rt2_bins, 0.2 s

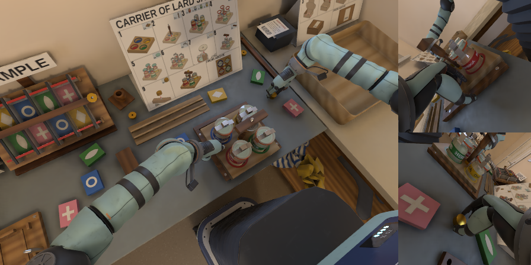R 486 -302 16, 0 0 -100, 6 100 0, 17, tips 13 19 105, 13 60 105, 5 36 62. L 391 34 35, 1 -21 -98, -2 98 -21, 22, tips 13 -16 104, 13 -63 105, 6 -36 62. Base. Camera 255 210 656, 33 -25 -91, -51 -86 6

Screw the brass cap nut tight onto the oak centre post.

0 128 128 128 128 128 128 255 128 134 126 128 122 126 128 128 127 128 128 128 128 128 128 186 128 128 128 128 128 128 128 128 128 128 128 128
